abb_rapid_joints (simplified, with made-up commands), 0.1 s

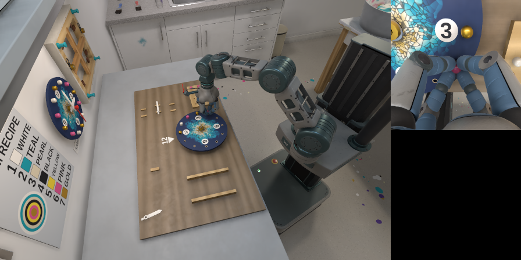R joints -31 96 38 71 -1 71 88, 401 -343 71, 0 0 -100, -89 -46 0, 10, tips 0 -14 157, 15 0 158, 0 15 157, -15 0 158. Torso joints 547. Base. Camera 786 300 839, -27 -57 -77, -87 50 -6
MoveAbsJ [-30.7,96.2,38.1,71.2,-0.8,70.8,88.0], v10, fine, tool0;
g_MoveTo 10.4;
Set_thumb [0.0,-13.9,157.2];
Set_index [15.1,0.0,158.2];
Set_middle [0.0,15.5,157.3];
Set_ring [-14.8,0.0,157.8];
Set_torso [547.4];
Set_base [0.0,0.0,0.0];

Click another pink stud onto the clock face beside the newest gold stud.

MoveAbsJ [-31.0,96.5,38.5,71.7,-0.7,69.8,88.0], v60, fine, tool0;
g_MoveTo 0.0;
Set_thumb [0.0,-8.1,154.3];
Set_index [8.1,1.0,154.2];
Set_middle [-1.0,10.5,155.3];
Set_ring [-9.8,1.0,154.8];
